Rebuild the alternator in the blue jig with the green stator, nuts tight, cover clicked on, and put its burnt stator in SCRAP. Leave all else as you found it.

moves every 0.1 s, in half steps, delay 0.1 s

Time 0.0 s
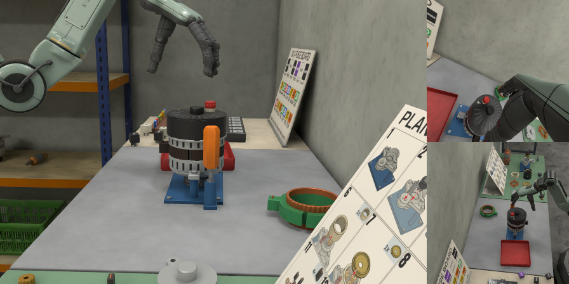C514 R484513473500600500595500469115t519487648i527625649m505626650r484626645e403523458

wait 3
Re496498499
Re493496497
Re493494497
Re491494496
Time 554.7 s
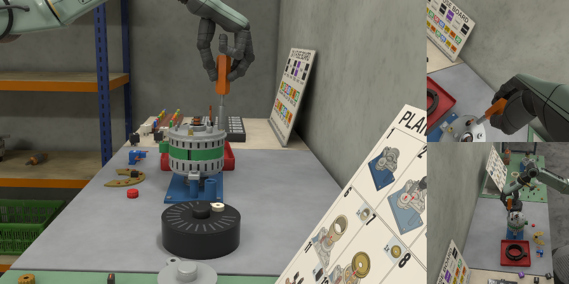C514 R505515467500600500600500509018t518537648i531576651m508573648r487549571e396490451

R500498502498572500500
R502498502498574500500t506516495i497487496r500502499
R502498502500574500500t504512497i498490497m500496499r500501499
R500500502500578500500t501504499i499497499m500499499
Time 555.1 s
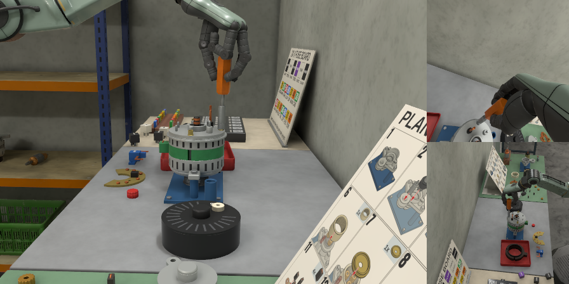C514 R506515466500600500589500455018t518537648i532576651m508572648r486551568e398488457

R500498500498576502500t499500500i501500500m500501500r500499501
R502498500498546502500t500499500i500501500
R502498500498516502500m500501500
Rt501499500i500501500m500501500
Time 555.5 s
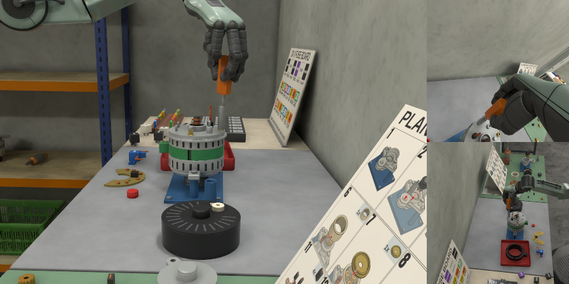C514 R506515467501600500558500418021t517536648i532577651m508574649r487551568e406483463

Rt501497500i500503500m500503500
Rt501493500i500507500m500507501r500499503
Rt501495500i499505499m500507501r500499506
Ri499502499r500498507
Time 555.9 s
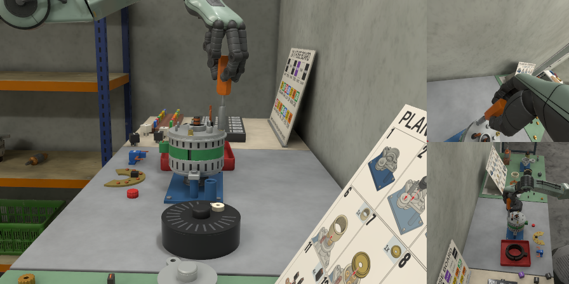C514 R506515466500600500557500418028t518532648i532581651m508577649r487550569e407483464

Rm500502500r500499506
Rm500501500r500499505
Rr500500503
hold
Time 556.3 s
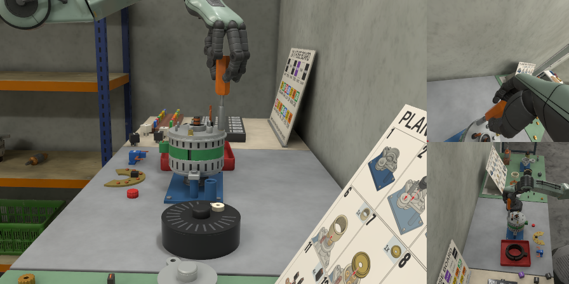C514 R506515466500600500557500418034t519529648i531583650m508582650r487548578e407483464

hold
hold
hold
hold
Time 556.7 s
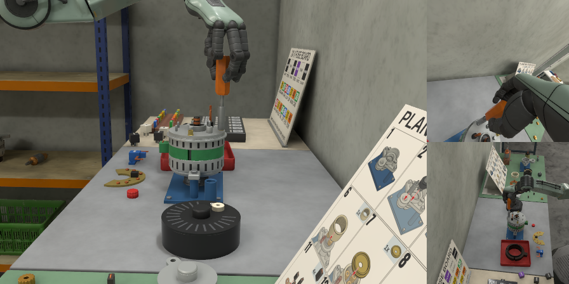C514 R506515467500600500557500418035t519529648i531583650m508582650r487548579e407483464

hold
hold
hold
hold
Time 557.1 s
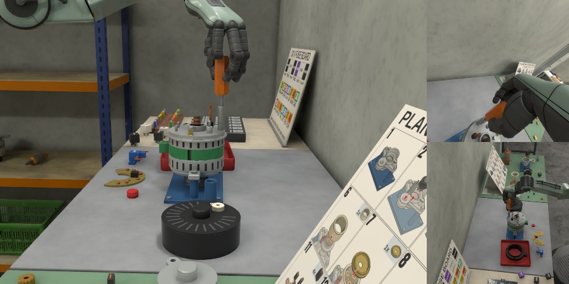C514 R506515466500600500557500418035t519529648i531583650m508582650r487548579e407483464

hold
hold
R500500500500466500500
R500500500500434500500
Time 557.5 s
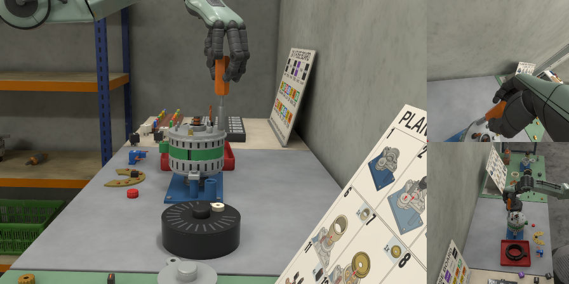C514 R506515466500600500557500418035t519529648i531583650m508582650r487548579e407483464

R498500500500424500500
R498500498502424498500
R498500498502424498500
R500500500500428500500
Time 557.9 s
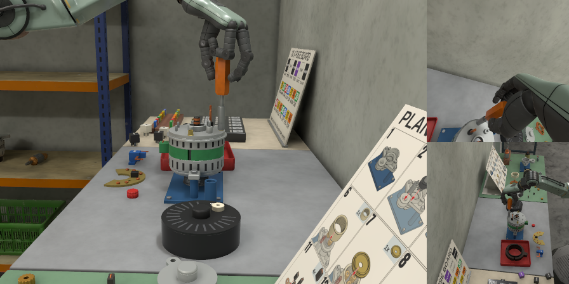C514 R506515467500600500591500458035t519529648i531583650m508582650r487548579e398488457

R500500500500430500500
R500498498502430498500
R500500498502430498500
R500500498502430500500
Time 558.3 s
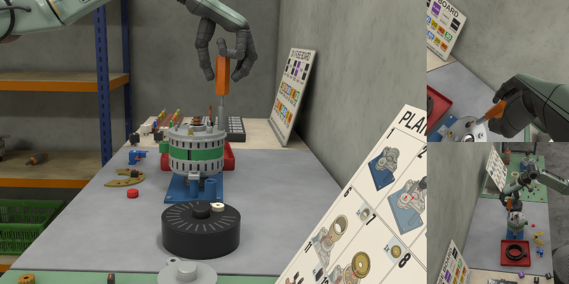C514 R506515467500600499599500511035t519529648i531583650m508582650r487548579e397489451

R500498498502428500500
R500500500502426500500
R502500500500424500500
R500500498500422500500
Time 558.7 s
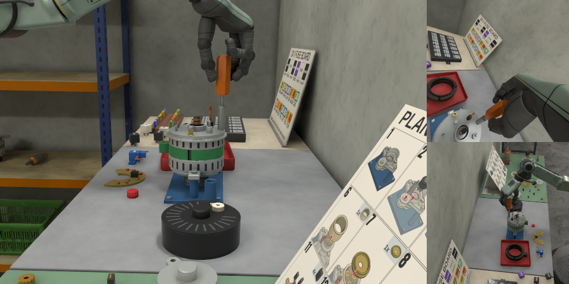C514 R505515467500600500579500561035t519529648i531583650m508582650r487548579e403486446

R500498498502420502500
R500498498502418502500t501503500i500497500m500497500
R500500500500416500500t501507500i500493500m500494500
R500500500500434500500t500509500i500491500
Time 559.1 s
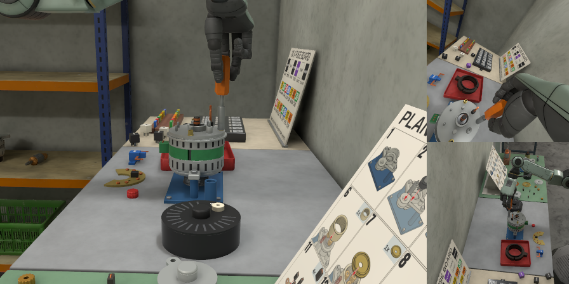C514 R506515467500600500530500595033t519530648i531582650m508582650r487548579e418477442

R500498500502466502500t500504500i500495500m500495500
R498498500500508502500t500498500i499500500m500495500
R498498500500550502500t501503499i499497499m500499499
R498498500500574500500t501512497i499494498m500498498r500500498
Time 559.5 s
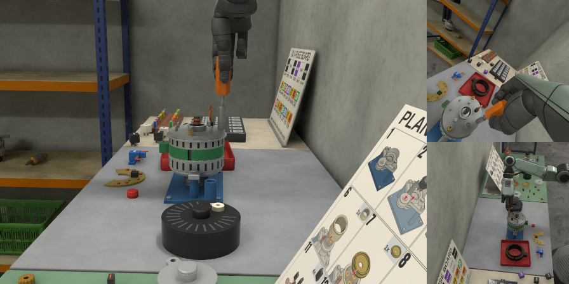C514 R506515467500600500504500600024t519533649i531577650m508575650r487548579e425471442

R498500500500582498500t502519495i499491498m500496498r500500496
R500500502500582498500t502519495i499491498m500493498
R500498502500578500500t502517495i498490497r500500497
R500498500500576500500m499492497r500500497
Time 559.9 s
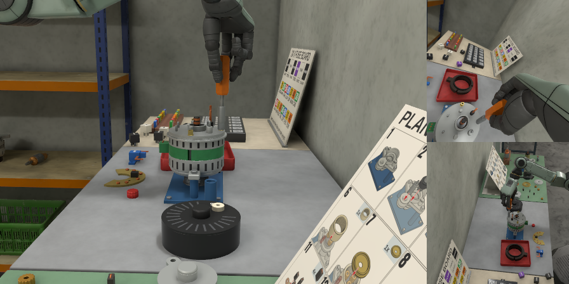C514 R506515466500600500559500581021t519536648i531577650m508576650r487548576e410483443

R500500500498574500500r500500497
R500500502498572500500r500501497
R500498502498572498500i499490497m500493497r500501497
R500498500498570498500
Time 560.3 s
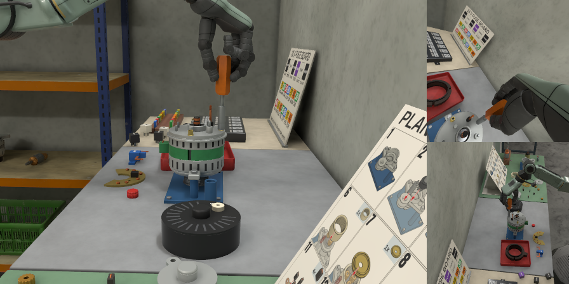C514 R506515467499600500593501536021t519536648i531576650m508575649r487549572e399488448

R500500500498570500500r500501497
R502500500498570500500
R502498502498570500500t502512497i499493498m500495498
R500498502500572500500t501503499i500498499m500499499r500500501
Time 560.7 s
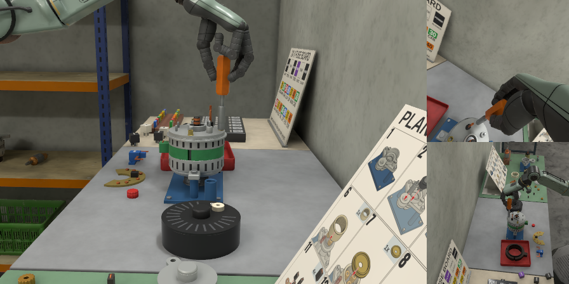C514 R506515466500600500599500483020t519536648i531576650m508575649r487550569e396490453

R500500502500574500500t500499500i500501500m500501500r500499502
R502500500498576502500
R502498500498576502500i500501500m500501500
R500498502498554502500t500499500i500501500m500501500
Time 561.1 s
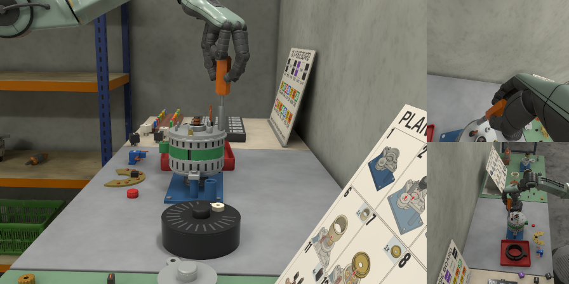C514 R506515466501600501574500433024t518534648i532577650m508577649r487549570e402486460

Rt500497500i500503500m500503500
R500500500500476502500t501494500i499505500m500505500r500500503
R498500500500440502500t501496500r500499506
R496500497500424500500r500499507
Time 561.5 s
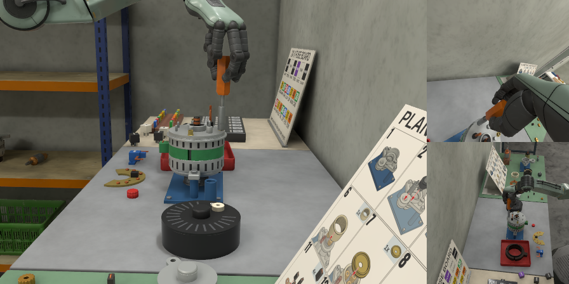C514 R506515467500600500563500422030t518531648i532581650m508580650r487549571e405484463

R498500498500422500500r500500505
R500500500500424500500r500500503
R502500500500428498500r500500502
R500500500502428498500
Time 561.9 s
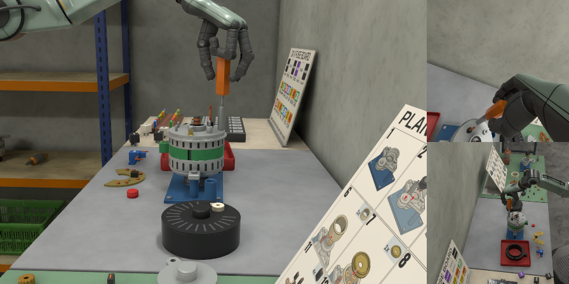C514 R506515467499600500595500468035t519529648i531583650m508583650r487549578e397489455

R500500500502430500500
R500500498500430500500
R500500498500428500500
R500500500502428500500
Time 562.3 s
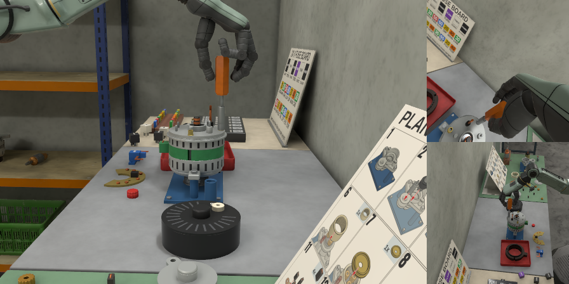C514 R506515467500600499598500521035t519529648i531583650m508583650r487548579e397489450

R500500500502426500500
R500500500502424500500
R500500498502422500500
R500500498502420502500
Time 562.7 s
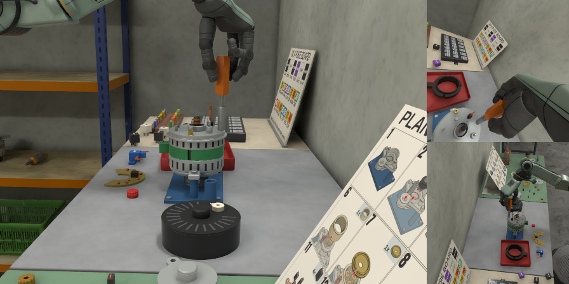C514 R506515467500600499572500570035t519529648i531583650m508583650r487548579e406485445

R500498500500418502500t501502500i500496500m500498500
R502498500500416500500t501506500i500494500m500494500
R500498500502428500500t500509500i500494499m500491500
R500498500502458502500t500505500i500494499m500495500
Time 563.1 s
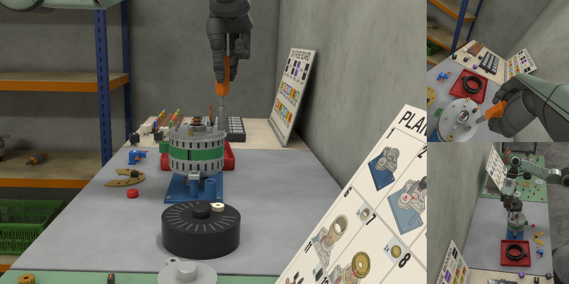C514 R506516467501600499518501598029t520531648i531580650m508580650r487548579e421474442

R498498500500498502500t500498500i500499500m500496500
R498498500500542500500t501505498i499497499m500499499
R498500500500570500500t502513497i499494499m500496498r500500497
R498500500500580500500t502519495i499492498m500494497r500500496
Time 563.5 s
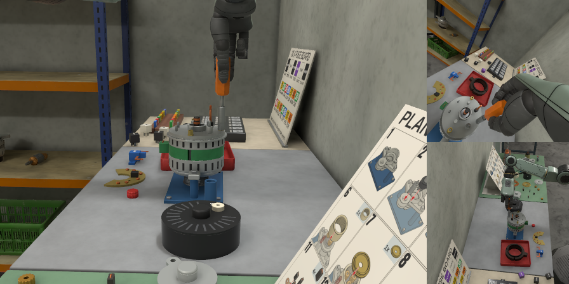C514 R506515466500600500514500599024t519533649i531577650m508575650r487548579e422473442

R500498502500582500500
R500498502500580498500i498490497m499492497r500500497
R500500502500578498500r500500497
R500498500500576500500r500500497
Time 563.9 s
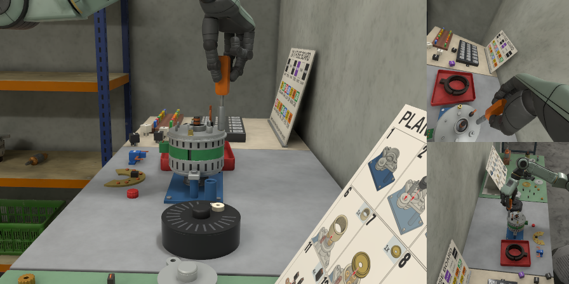C514 R506515467499600500568500573021t520536648i531577650m508575649r487548575e407484444

R500498500498572500500m500492497r500501497
R500498500498570498500
R500500502498570498500r500501497
R500500502498570500500
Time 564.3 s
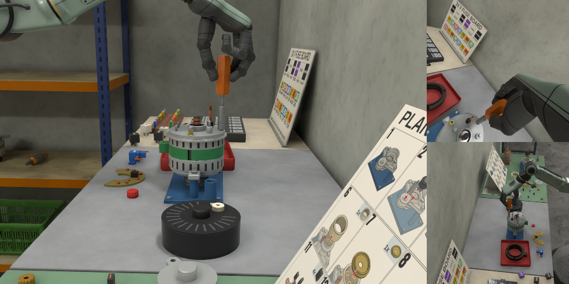C514 R506515466500600501597500526021t520536648i531577650m508575649r487549571e398489449

R502498500498570500500r500501497
R502500500498570500500
R502500502498572500500
R500498502500574500500t501515496i499491497m500493497r500501499
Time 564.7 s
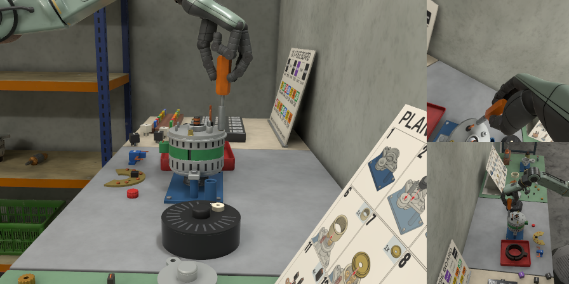C514 R506515466500600501596500473021t520536648i531577650m508575649r487550568e396489455

R500500500500576502500t500507499i500496499m500497499r500501500
R502500500498578502500t501500500i500501500m499500500r500500501
R502498500498558502500t501500500m500501500r500499501
R500498502498526502500t501500500i499501500
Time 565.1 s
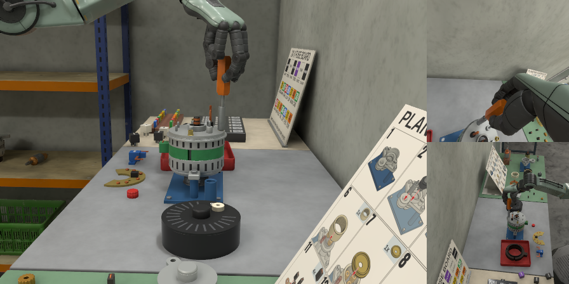C514 R506515466501600501566500425023t519535649i531577650m508575650r487551568e404485462

Rt500499500i500501500m500501500
Rt500498500i500502500m500502500
Rt500495500i500505500m500506500r500499501
Ri500504500r500498506
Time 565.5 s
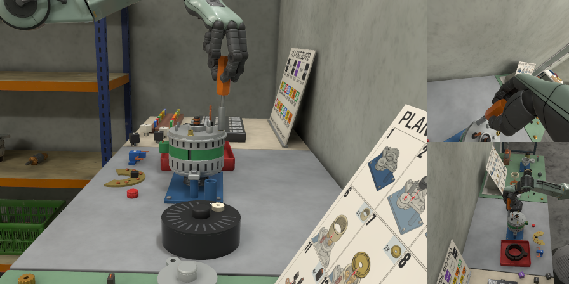C514 R505515467500600500557500418026t519533649i531579650m508577650r487550568e406483463

R502502500t500498500r500499507
Rr500499507
Rr500500505
Rr500500504
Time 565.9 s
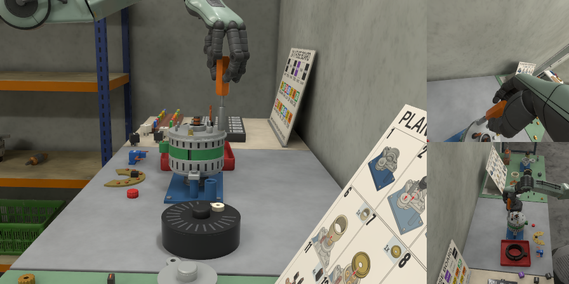C514 R506515467500600500557500418034t519529649i531583650m508582650r487549575e407483464

hold
hold
hold
hold
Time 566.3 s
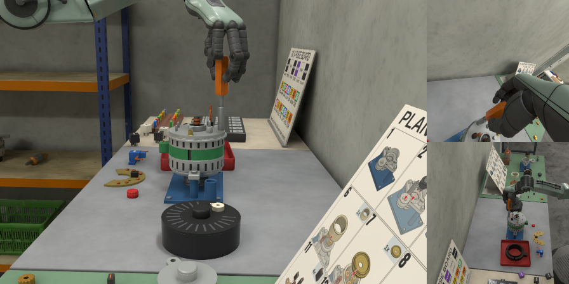C514 R506515467500600500557500418034t519530649i531583650m508583650r487548579e407483463

hold
hold
hold
hold
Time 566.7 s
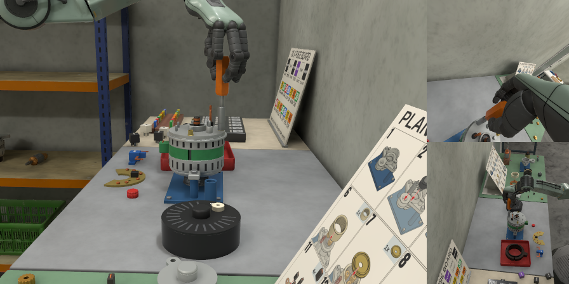C514 R506515467500600500557500418034t519530649i531583650m508583650r487549579e407483463

hold
hold
hold
hold
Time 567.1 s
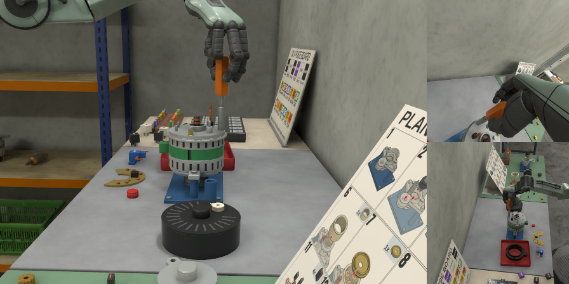C514 R506515467500600500557500418034t519530649i531583650m508583650r487549579e407483463

hold
hold
hold
hold
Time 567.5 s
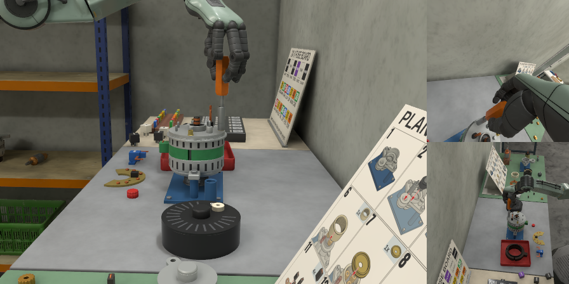C514 R506515467500600500557500418034t519530649i531583650m508583650r487549579e407483463

R500500500500472500500
R500500500500442500500
R498500498500430500500
R498498498500428498500
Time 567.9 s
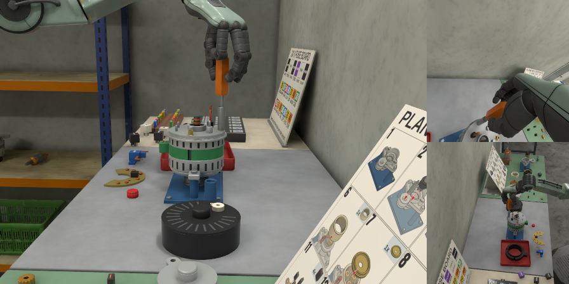C514 R506515467500600500573500432034t519530649i531583650m508583650r487549579e403485461

R498500500502428498500
R500500500502428500500
R500500498500428500500
R500500498500430498500
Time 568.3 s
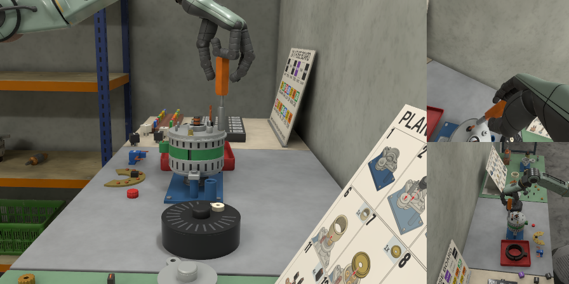C514 R506515467499600500598501480034t519530649i531583650m508583650r487549579e397489454

R500500500502430498500
R500500500502430500500
R500498498502430500500
R500500498502428500500t500501500i500498500m500499500
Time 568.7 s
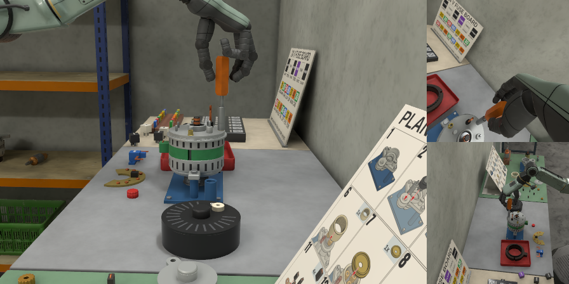C514 R506515467500600499595500532034t519529649i531583650m508583650r487549579e398489449

R500500500502428500500t500504500i500494500m500496500
R500500500500430500500t500508500i500494500m500492500
R500498498500450500500t500505500i500494500m500495500
Rt500504500i500494500m500495500
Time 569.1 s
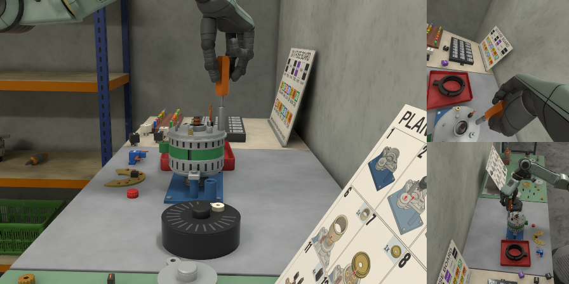C514 R506515467501600500564500576026t519533649i531578650m508578650r487549579e408484444

R500500500502520502500t501508498i499495498m500496498r500500499
R498500502500554502500t502520494i498491497m500491496r500500497
R498500502500570500500t503529489i498488495m500488494r500500496
R498500502500574498500t503530489i498486495m499487494
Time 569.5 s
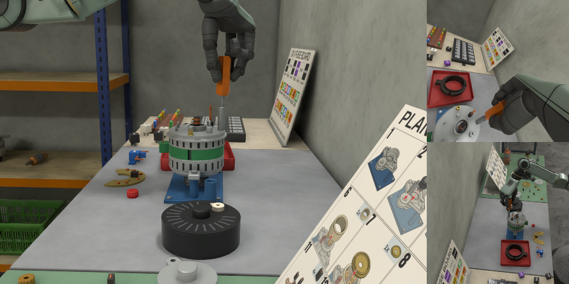C514 R506515466499600500572501570021t519536649i531576650m508575650r487549578e406485445

R500500500500572500500i498485495r500500497
R500498500500572500500r500500497
R502498500498572500500r500500497
R502498502498570500500r500501497
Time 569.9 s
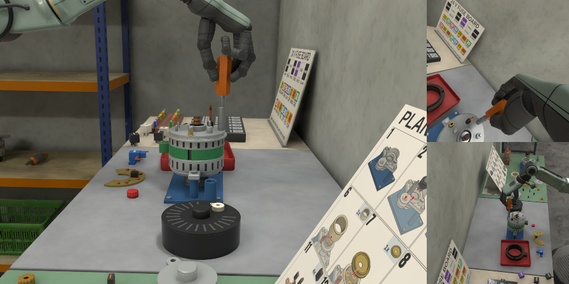C514 R505515466499600501598500522019t518537648i532575650m507575649r487549574e397489449

R500498502498552498500
R500498500t506528489r500501497
hold
R500498498500500500500r500501498
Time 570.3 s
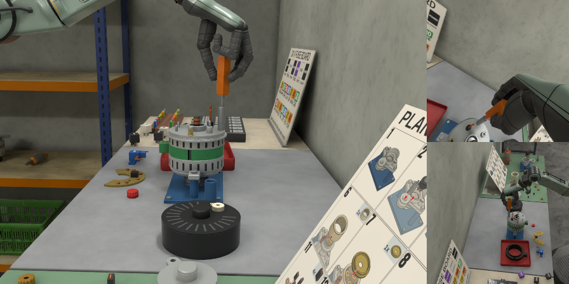C514 R506515467500600500599500485019t517538648i532575650m507575649r487550570e396490453

R500498500
R500498502500518500500t506527490i497485495r500502499
R500498502500546500500
R500498500500564500500
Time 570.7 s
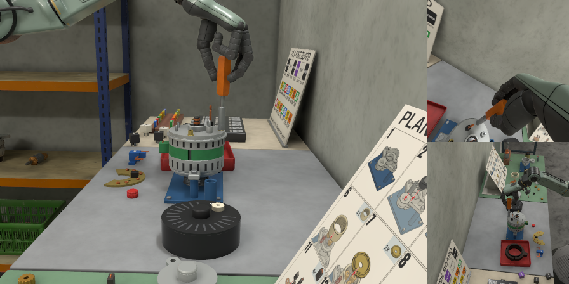C514 R506516467500600500598500480019t518538648i532575650m507575649r487551568e396490454

R502498500500570500500
R502498500498552500500
hold
R500498498500506502500t508528490
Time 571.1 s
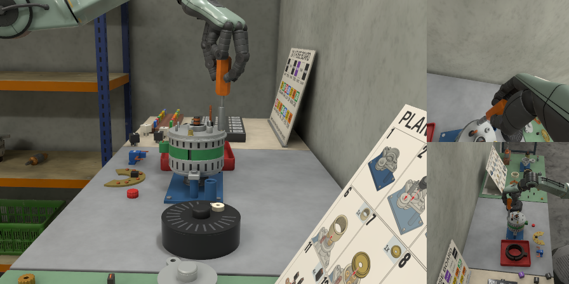C514 R506516467501600500580500439019t517538648i531575650m507575649r487552568e400487459

hold
R500498500500500500500
hold
R500498500500522500500
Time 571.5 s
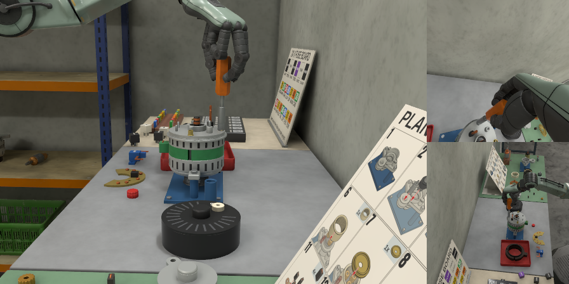C514 R506516467500600500578500438019t517537648i531575650m507575649r487552568e401487460

R500498500500556500500
R502498500500556500500
R502498500498528500500t510528490
hold
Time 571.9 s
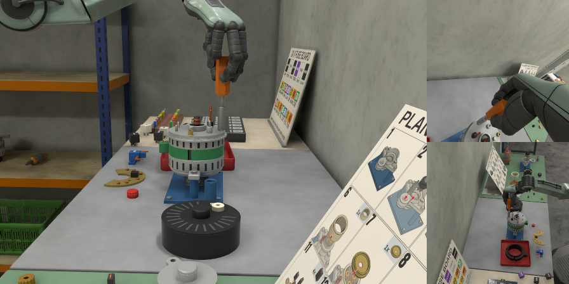C514 R506516467500600500558500418018t516538648i531575650m507575649r487552568e406483463

hold
Rt511527490i497486495
Rt505513497i498493498m500494498
Rt499500500i500499500m500500501
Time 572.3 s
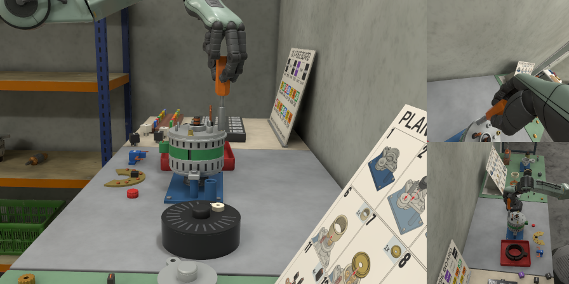C514 R505516467500600500556500417018t516537648i531575650m507575649r487552568e407483464

Ri500501500m500501500
Rt501500500
Ri500501499m500501499
Rt501499500i500502500m500501500
